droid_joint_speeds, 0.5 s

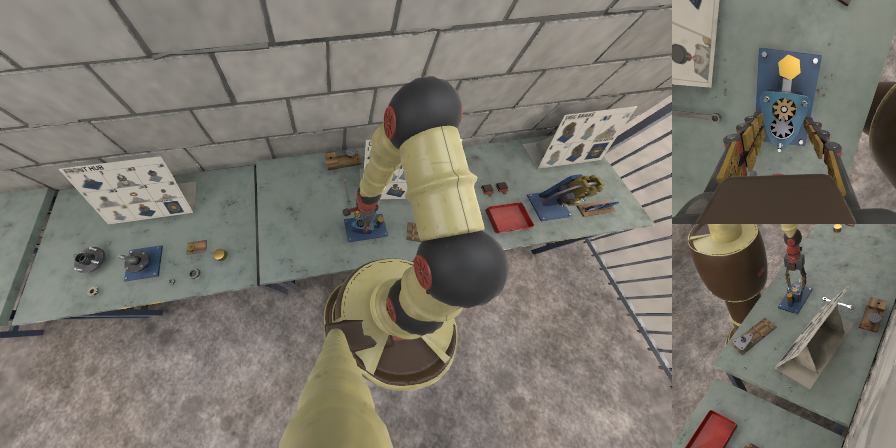R joints -4 11 54 106 -14 8 97, 404 15 88, 2 -3 -100, -98 -19 -1, 65. Torso joints 410. Base. Camera 32 184 1027, 37 -5 -93, -12 -99 0

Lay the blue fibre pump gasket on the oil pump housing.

[0.00, -0.03, 0.00, 0.01, -0.01, 0.02, 0.01, 0.55, 0.000, 0.000, 0.000, 0.000]
